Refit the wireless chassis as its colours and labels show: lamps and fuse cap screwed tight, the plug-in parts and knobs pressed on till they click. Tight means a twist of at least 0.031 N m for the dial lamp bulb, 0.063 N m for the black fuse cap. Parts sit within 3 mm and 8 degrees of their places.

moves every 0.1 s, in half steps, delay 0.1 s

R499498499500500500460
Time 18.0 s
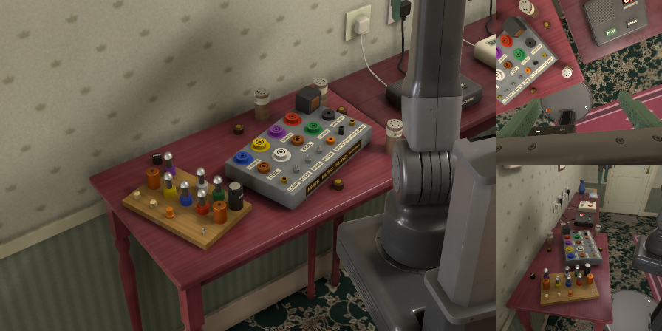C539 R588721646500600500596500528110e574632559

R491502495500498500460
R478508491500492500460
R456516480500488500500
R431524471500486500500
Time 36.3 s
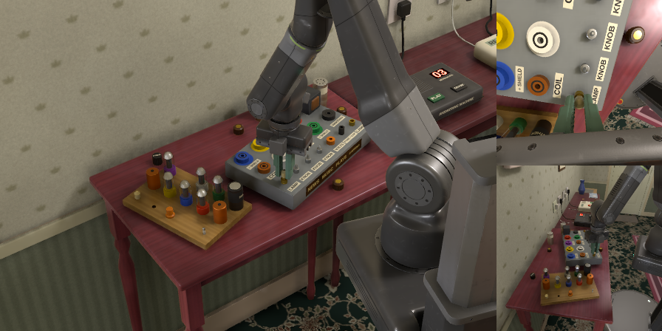C539 R512789596500600500581500441013e528645566

R503498500500608500500
R503498500500608500500
R503498500500608500500
R503498500500608500500
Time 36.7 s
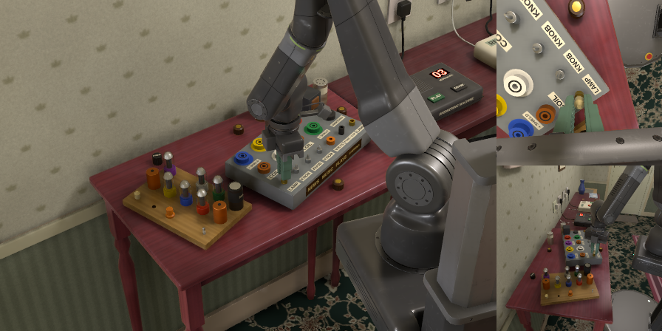C539 R512789596500600500511500401013e528645566

R503498500500602500511
R503498500500566500500
R503498500500526500500
hold
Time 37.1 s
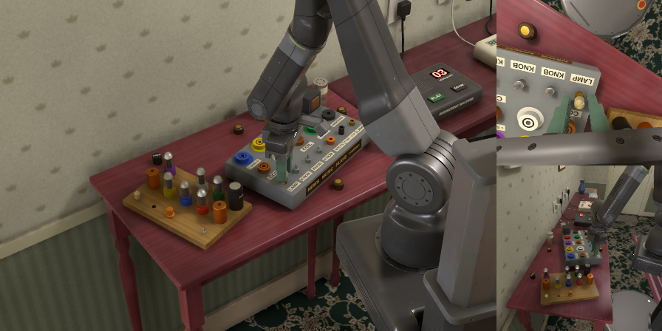C539 R512789596500600500461500408024e528645566

hold
R501500499500500500500
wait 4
R500498500500456500500
R500500500500410500500
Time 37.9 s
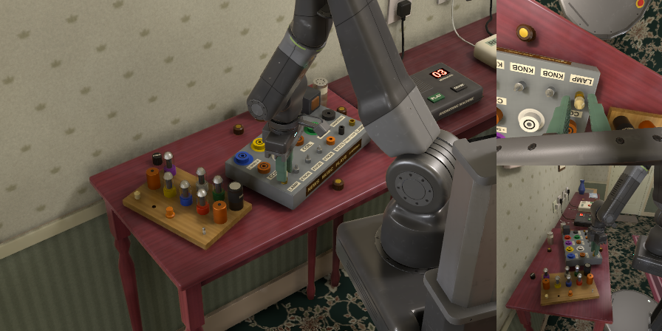C539 R512789596500600500474500403024e528645566

R501500499500394500500
R503500500500394500500
R503498500500394500500
R501498499500394500500
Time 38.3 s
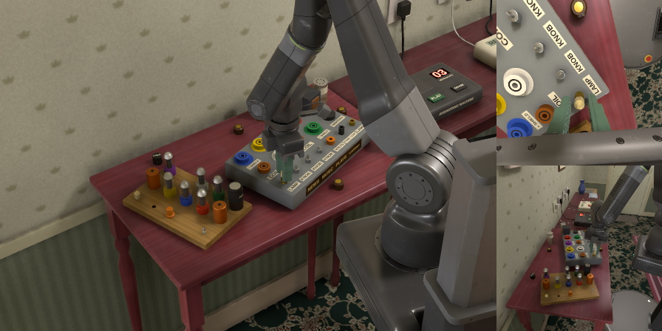C539 R512790596500600500552500414024e528645566

R501498499500394500500
R503500500500394500500
R503500500500394500500
R501500499500394500500
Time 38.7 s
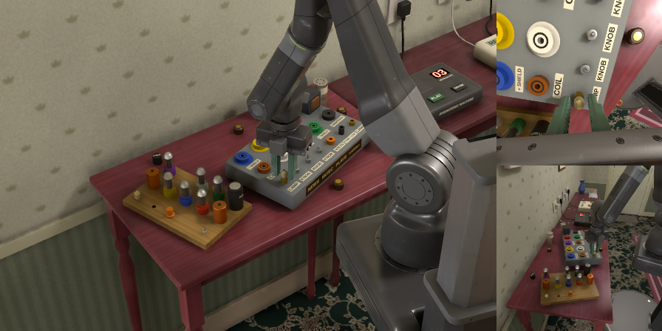C539 R512790596500600500598500479024e528645566

R501498499500394500500
R501498499500394500500
R501500501500394500500
R501500501500394500500
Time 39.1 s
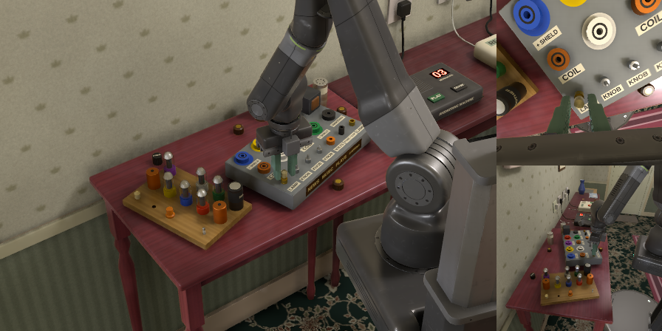C539 R512790596500600500583500556024e528645566

R501500499500394500500
R501498499500394500500
R501498499500394500500
R503498500500394500500
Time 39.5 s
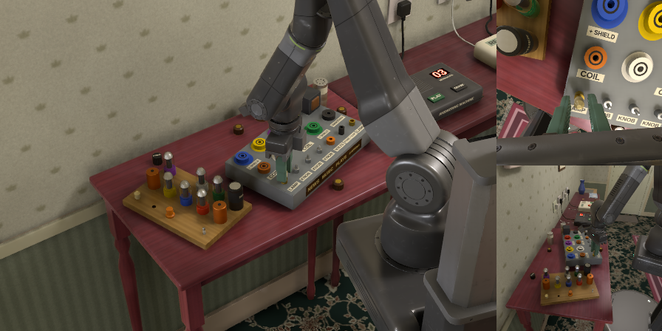C539 R512790596500600500516500599024e528645566

R503500500500394500500
R500500500501394501500
R500500500501394501500
R501498499501394499500
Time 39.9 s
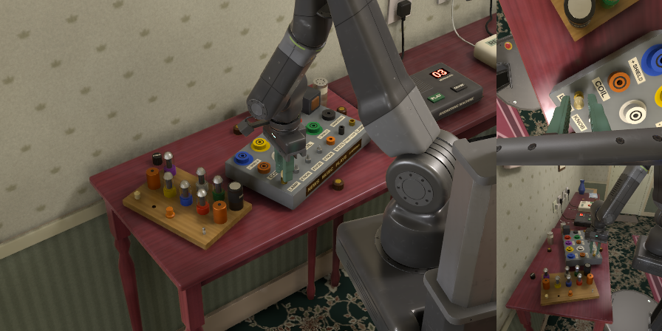C539 R512790596500600500439500579024e528645566

R503498500501394499500
R503498500500402500485
R503500500500440500500
R501500499500480500500
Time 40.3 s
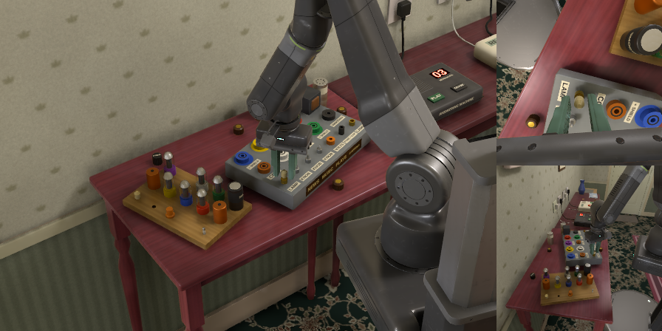C539 R512790596500600500403500525022e528645566

hold
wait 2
R501498499500500500495
hold
hold
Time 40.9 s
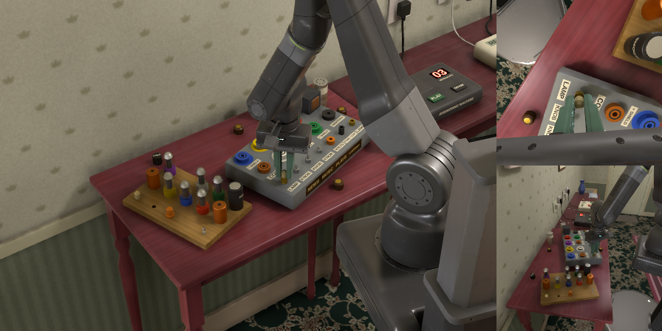C539 R512790596501600500403501524013e528645566

R501498499500546503500
R501498499500592503500
R501498499500606500500
R501498499500606500500
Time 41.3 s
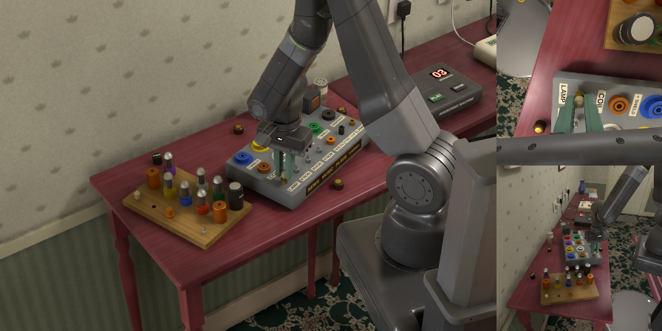C539 R512790596500600500423500564013e528645566

R501498499500606503500
R501500499500608503500
R501500499500608500500
R500498500500608500500
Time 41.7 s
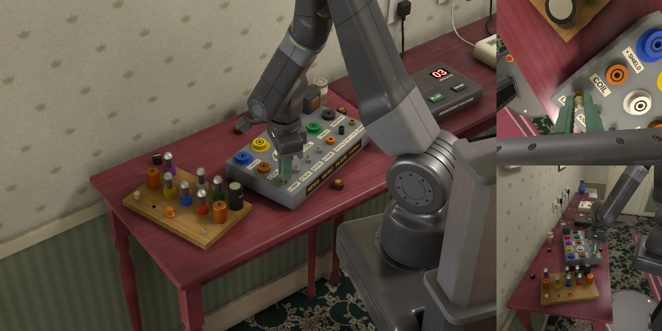C539 R512790596500600500494500600013e528645566

R500498500500608500500
R500498500501606501500
R500498500501606501500
R500498500501608501500
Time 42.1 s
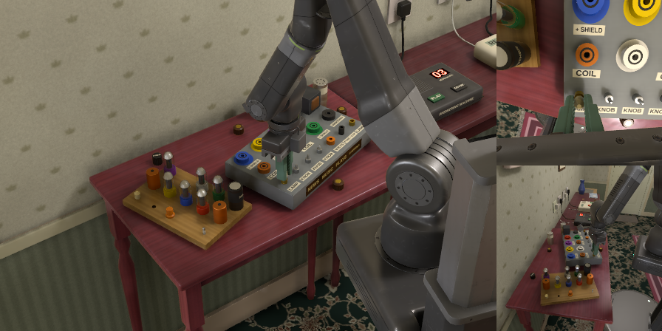C539 R512790596501600500569500573013e528645566

R501500501501608501500
R501500501501608501500
R501500501500608500500
R501500501500606500500
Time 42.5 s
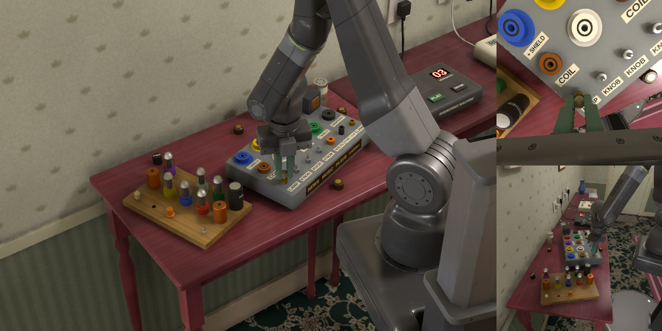C539 R512790596500600500600500499013e528645566

R501500501501606501500
R503500500501608501500
R503500500500608500500
R503500500500608500500
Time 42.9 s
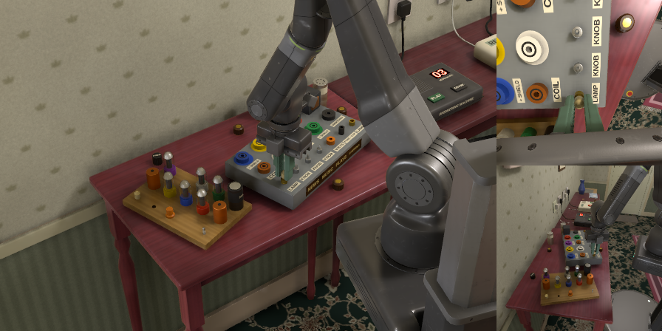C539 R512790596500600500567500426013e528645566

R503500500500608500500
R503500500500604500500
R503498500500584500500
R503498500500564500500
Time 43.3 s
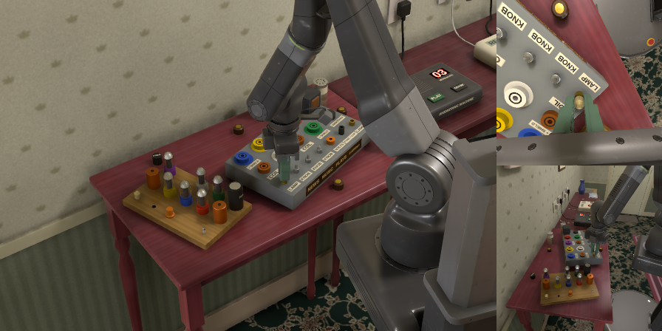C539 R512790596500600500496500400013e528645566

R501498499500546500500
R500498500500530500500
hold
R503500500500506500500
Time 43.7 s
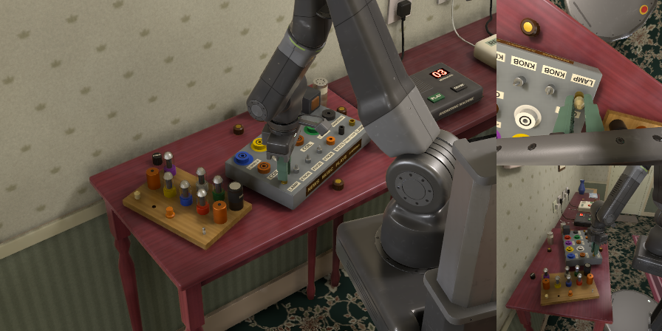C539 R512790596500600500467500406013e528645566

hold
hold
R503500500500504500511
R501500501500506500500
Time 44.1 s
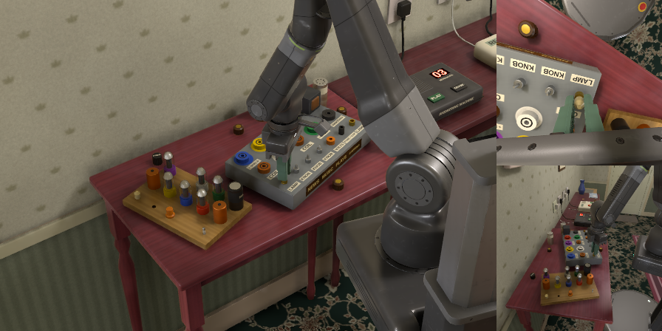C539 R512790596500600500466500406013e528645566

R501500501500506500500
hold
hold
R501498499
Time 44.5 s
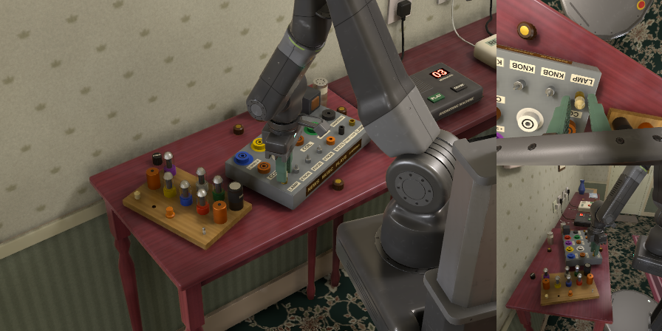C539 R512790597500600500463500407024e528645566

hold
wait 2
R501486499
R499470499500494500500
R486462500501464501500
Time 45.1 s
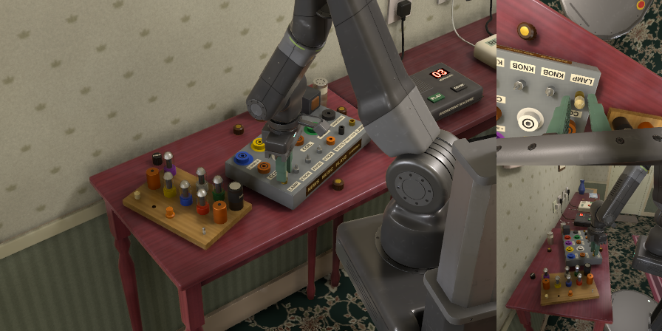C539 R512788596500600500464500407024e530643564

R467462500500434500500
R439470498500420500500
R414480498500418500500
R400488499500418500500
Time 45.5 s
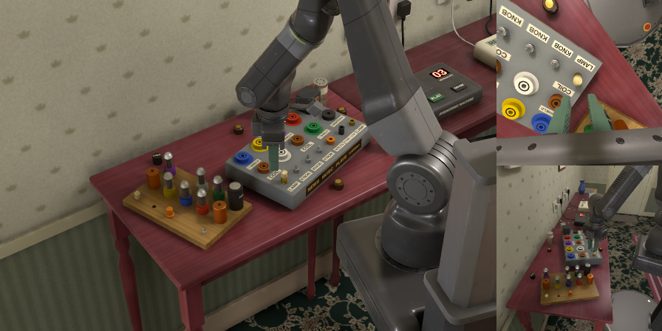C539 R502781596500600500513500401024e530642560

R397494499500418500500
R400496499500418500500
R400498499500418500500
R400500499499418501500
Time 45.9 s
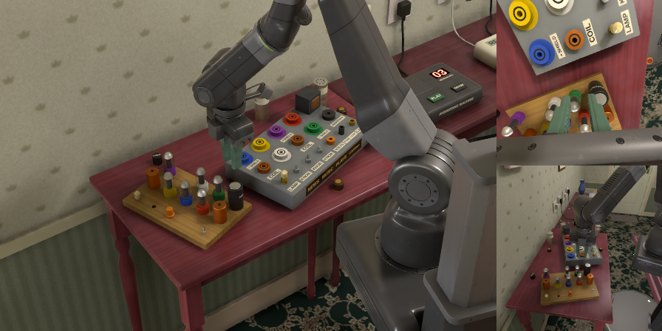C539 R479780596501600500569500428024e519648559

R400500499499418501500
R400502499500418500500
R400504499501416501500
R400510499500416503500
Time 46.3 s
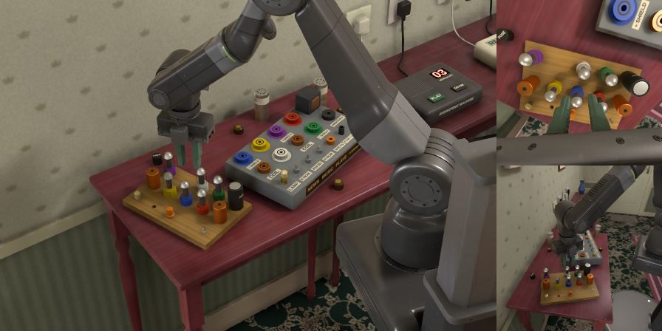C539 R456780595501600500598499482024e507656558

R402514499499418501500
R415524500500418500500
R431532498500420500500
R458532498500430503500
